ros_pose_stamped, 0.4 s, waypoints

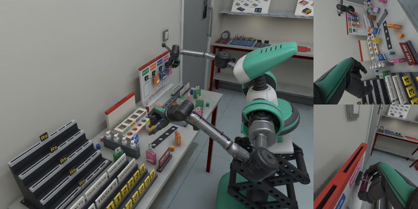R 729 -445 1003, 44 -8 -89, -19 -98 -1, 47, tips 15 14 125, 21 76 126, 4 77 125, -12 70 121, -28 72 109. L 537 452 1073, 64 27 -72, -37 93 1, 24, tips 15 -20 124, 15 -74 126, 6 -43 74, -10 -40 66, -22 -39 59. Base. Camera 222 1205 1675, 30 -81 -51, -94 -34 -3
right_pose: {position: {x: 0.7286, y: -0.4455, z: 1.0026}, orientation: {x: 0.968, y: -0.095, z: 0.231, w: 0.017}}
right_gripper: {position: 0.0471}
right_thumb: {thumb_x: 0.0146, thumb_y: 0.0144, thumb_z: 0.1247}
right_index: {index_x: 0.0206, index_y: 0.0762, index_z: 0.1257}
right_middle: {middle_x: 0.0039, middle_y: 0.0767, middle_z: 0.1254}
right_ring: {ring_x: -0.0123, ring_y: 0.0699, ring_z: 0.1214}
right_little: {little_x: -0.0277, little_y: 0.0722, little_z: 0.1092}
left_pose: {position: {x: 0.5369, y: 0.4522, z: 1.0727}, orientation: {x: -0.174, y: 0.910, z: 0.078, w: 0.369}}
left_gripper: {position: 0.0237}
left_thumb: {thumb_x: 0.0145, thumb_y: -0.0200, thumb_z: 0.1241}
left_index: {index_x: 0.0149, index_y: -0.0741, index_z: 0.1257}
left_middle: {middle_x: 0.0063, middle_y: -0.0434, middle_z: 0.0738}
left_ring: {ring_x: -0.0098, ring_y: -0.0402, ring_z: 0.0661}
left_little: {little_x: -0.0215, little_y: -0.0387, little_z: 0.0593}
base: {forward: 0.0000, left: 0.0000, turn_left: 0.000}

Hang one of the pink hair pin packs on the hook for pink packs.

right_pose: {position: {x: 0.7298, y: -0.4465, z: 0.9994}, orientation: {x: 0.968, y: -0.096, z: 0.233, w: 0.017}}
right_gripper: {position: 0.0321}
right_thumb: {thumb_x: 0.0149, thumb_y: 0.0264, thumb_z: 0.1235}
right_index: {index_x: 0.0211, index_y: 0.0698, index_z: 0.1250}
right_middle: {middle_x: 0.0039, middle_y: 0.0728, middle_z: 0.1254}
right_ring: {ring_x: -0.0124, ring_y: 0.0704, ring_z: 0.1214}
right_little: {little_x: -0.0277, little_y: 0.0726, little_z: 0.1092}
left_pose: {position: {x: 0.5364, y: 0.4520, z: 1.0730}, orientation: {x: -0.174, y: 0.910, z: 0.078, w: 0.369}}
left_gripper: {position: 0.0240}
left_thumb: {thumb_x: 0.0147, thumb_y: -0.0199, thumb_z: 0.1242}
left_index: {index_x: 0.0153, index_y: -0.0738, index_z: 0.1250}
left_middle: {middle_x: 0.0063, middle_y: -0.0441, middle_z: 0.0735}
left_ring: {ring_x: -0.0099, ring_y: -0.0405, ring_z: 0.0655}
left_little: {little_x: -0.0213, little_y: -0.0386, little_z: 0.0593}
